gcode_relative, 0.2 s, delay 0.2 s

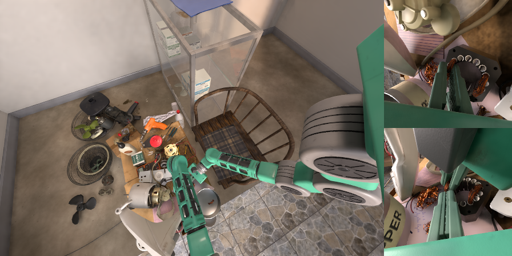R 266 -36 32, 37 88 -30, 92 -38 0, 0. L 281 -9 23, -18 45 -88, 35 -80 -48, 7. Base. Camera 224 -55 855, 16 -38 -91, -92 -39 0

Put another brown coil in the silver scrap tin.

T1 G91 G1 X0.0 Y0.0 Z0.0 A0.0 B0.0 C0.0 S0.3
T2 G91 G1 X0.4 Y-0.6 Z2.2 A0.0 B0.0 C0.0 S0.0
